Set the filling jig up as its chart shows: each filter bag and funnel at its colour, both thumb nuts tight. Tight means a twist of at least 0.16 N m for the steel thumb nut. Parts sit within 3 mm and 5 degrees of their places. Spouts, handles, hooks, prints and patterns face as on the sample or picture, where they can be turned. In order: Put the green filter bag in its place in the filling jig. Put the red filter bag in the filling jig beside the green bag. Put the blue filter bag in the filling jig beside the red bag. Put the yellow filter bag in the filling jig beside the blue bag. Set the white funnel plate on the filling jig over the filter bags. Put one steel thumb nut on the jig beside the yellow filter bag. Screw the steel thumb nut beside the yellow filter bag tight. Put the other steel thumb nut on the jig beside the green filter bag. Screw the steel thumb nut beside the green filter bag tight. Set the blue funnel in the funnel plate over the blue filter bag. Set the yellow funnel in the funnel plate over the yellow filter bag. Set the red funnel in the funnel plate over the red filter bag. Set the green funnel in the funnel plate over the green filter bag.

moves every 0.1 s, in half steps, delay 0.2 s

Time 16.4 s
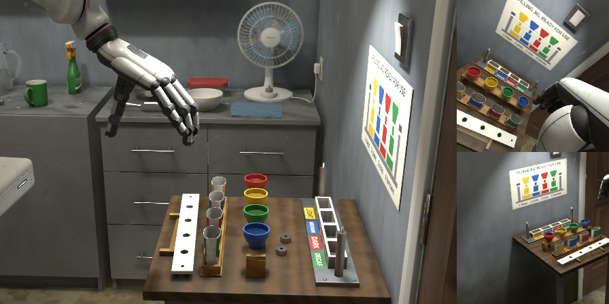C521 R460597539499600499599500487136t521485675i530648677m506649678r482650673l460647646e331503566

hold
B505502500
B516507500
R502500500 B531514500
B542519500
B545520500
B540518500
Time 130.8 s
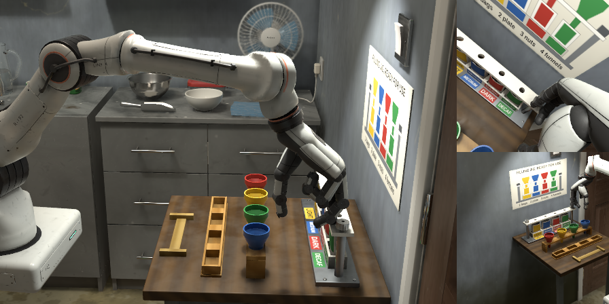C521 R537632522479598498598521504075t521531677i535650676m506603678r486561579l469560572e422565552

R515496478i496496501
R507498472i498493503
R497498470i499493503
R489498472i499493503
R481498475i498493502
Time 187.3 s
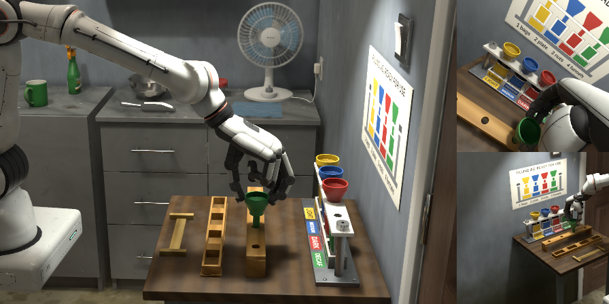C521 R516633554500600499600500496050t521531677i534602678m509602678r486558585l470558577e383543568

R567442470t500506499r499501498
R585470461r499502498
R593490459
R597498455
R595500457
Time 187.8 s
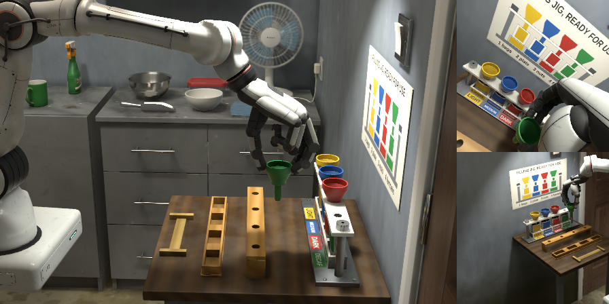C521 R534617545499600500600501496049t521531677i534602678m509602678r486560582l469559574e400549564

R587500461
R577500466
R555504474
R528510487
R508506496
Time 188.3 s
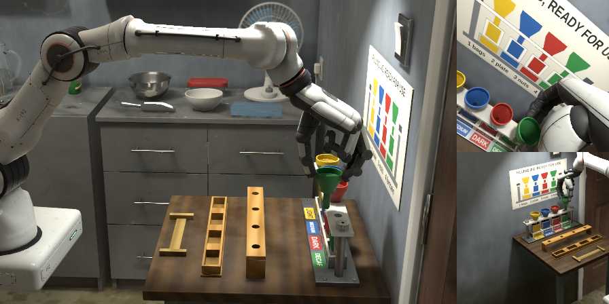C521 R556618536498600500600502496049t521531677i534602678m509602678r485560582l469559574e424565557

R502500498
hold
hold
R498500500
R498504500
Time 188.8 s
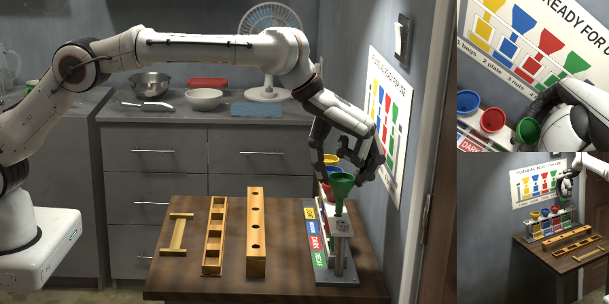C521 R558619535499600499600501496049t521531677i534602678m509602678r485560582l469559574e425565557

R498510502
R498518500
R498530498
R496540498502500498500
R496540498
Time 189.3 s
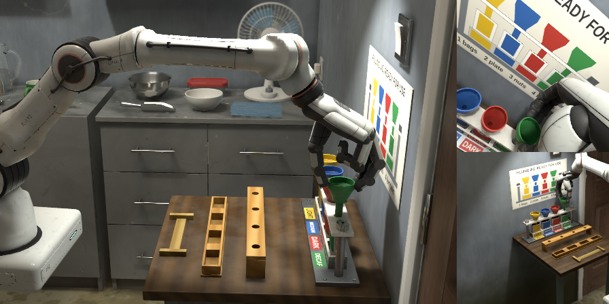C521 R558623535499600499600501496050t521531677i534602678m509602678r485560582l469559574e424565557

R498528498502500498500
R498514498
hold
hold
hold
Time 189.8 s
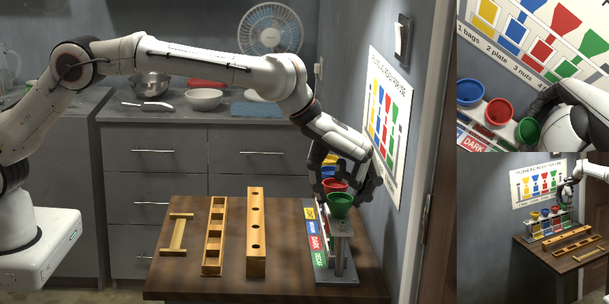C521 R557630535500600501600500496049t521531677i534602678m509602678r485560582l469559574e423564557

Rt500503500i500498500m500499500
Rt501500500i500500501m500499500
Rt500499500i500501500m500501500
Rt500498500i500502500m500502500
Rt500498500i500503500m500503500
Rt500497500i500503500m500503500
Rt500494500i500506500m500505500r500498503l500499502
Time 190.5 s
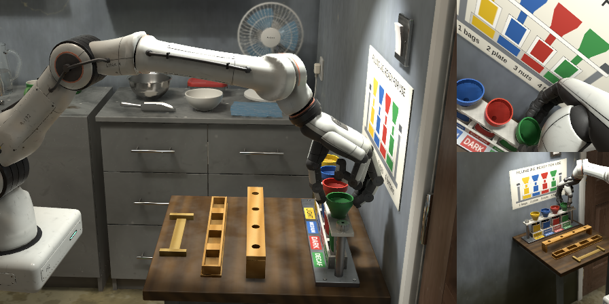C521 R557630535500600501600500496055t521529677i534605679m509605678r485560582l469559574e423564557

Rt500495500i500505499r501496505
Rm500503500r500498509l501497505
Rl501497505
Rr500501505l501498505
Rr500500503l501499503
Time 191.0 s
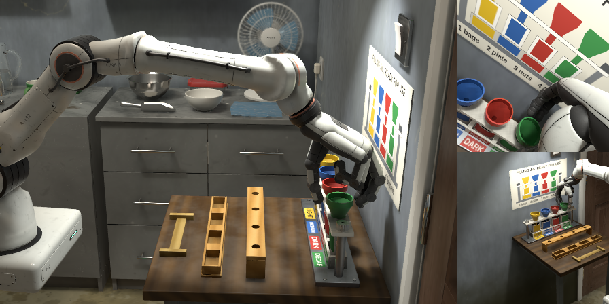C521 R557630535500600501600500496065t521523677i534610678m509609678r486557590l470555579e423564557

R498492500l501500503
R498480500r500500502
R490464500r500500501l500501502
R476446501
R452448501
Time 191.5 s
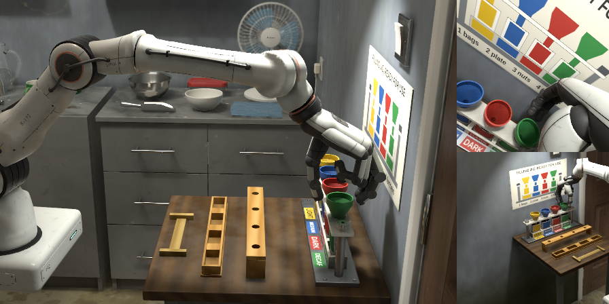C521 R556625535500600501600500496065t521523677i534610678m509610678r486557594l470555584e423564557

R422466504
R404484505
R400488503
R404490503
R410492503
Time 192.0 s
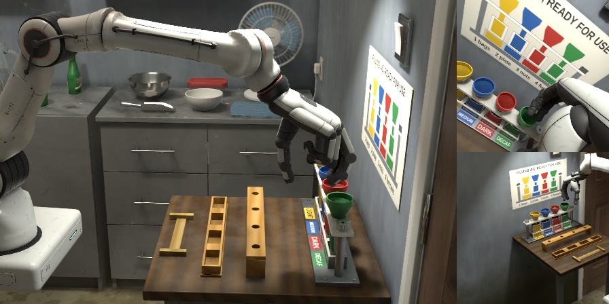C521 R537618536501600501600499496065t521523677i534610678m509610678r486557594l470555584e403550561

R428492502
R452494501
R474498501
R488500500
hold
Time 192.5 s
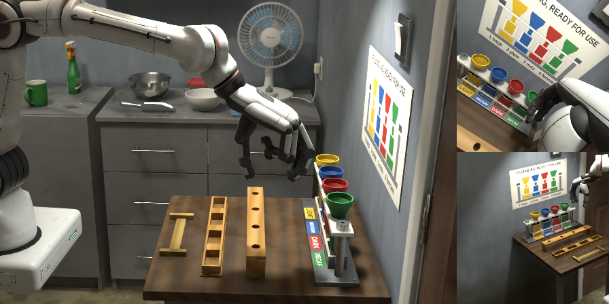C521 R521617537501600501600499496065t521523677i534610678m509610678r486557594l470555584e388545564

hold
hold
hold
hold
hold
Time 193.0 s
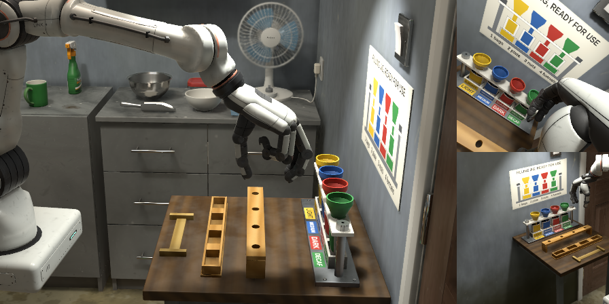C521 R520617537500600501600500496065t521523677i534610678m509610678r486557594l470555584e388545564

hold
hold
hold
hold
hold
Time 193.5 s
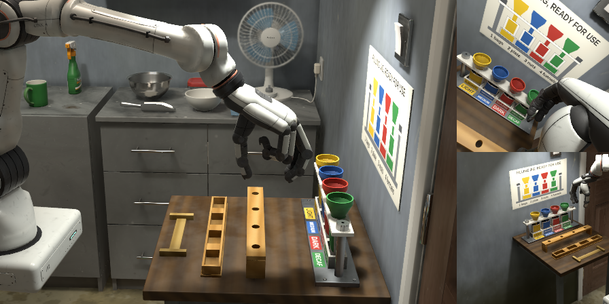C521 R520617537500600501600500496065t521523677i534610678m509610678r486557594l470555584e388545564

done
